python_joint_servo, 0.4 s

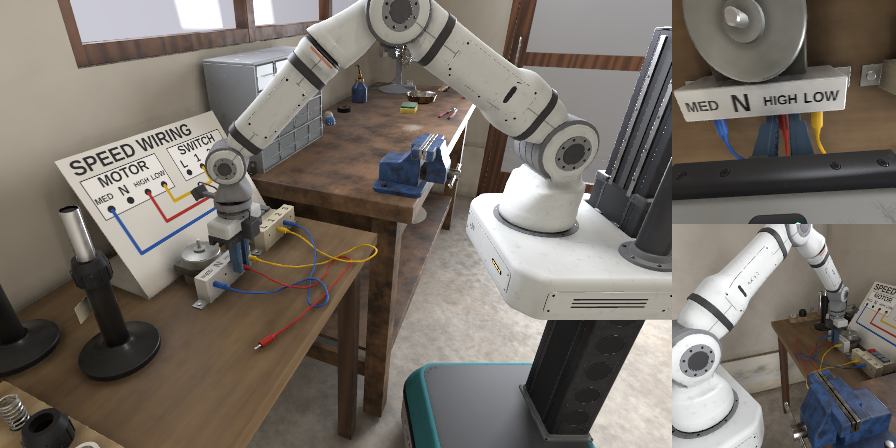R joints -6 50 86 0 44 29, 676 65 41, 1 0 -100, -40 -92 -1, 10. Torso joints 505. Camera 479 738 514, 0 -87 -49, -100 0 0
arm.servo_j([-0.105, 0.873, 1.494, 0.001, 0.761, 0.514])
arm.gripper.move(0.010)
torso.move(0.505)

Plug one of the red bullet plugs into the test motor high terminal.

arm.servo_j([-0.105, 0.873, 1.494, 0.000, 0.761, 0.515])
arm.gripper.move(0.021)
